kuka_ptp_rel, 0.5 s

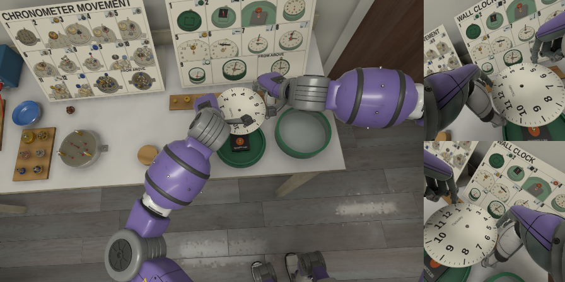R joints 120 24 -99 88 61 -58 72, 617 8 101, -2 16 -99, 99 10 0, 52, tips 14 1 125, 15 93 125, 6 44 73, -10 40 65. L joints 92 42 -60 101 46 -78 61, 603 142 103, 2 -15 -99, -99 -10 -1, 52, tips 14 -1 124, 15 -92 126, 6 -44 73, -10 -40 65. Torso joints 416. Base. Camera 300 179 777, 33 0 -94, -24 -97 -8

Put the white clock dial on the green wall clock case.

R: PTP_REL {A1 -2.86, A2 2.22, A3 -3.07, A4 13.76, A5 -9.79, A6 -2.70, A7 12.74}
R: GRIP(51.0)
L: PTP_REL {A1 -8.96, A2 8.61, A3 -0.41, A4 15.32, A5 -5.51, A6 0.15, A7 9.16}
L: GRIP(50.9)
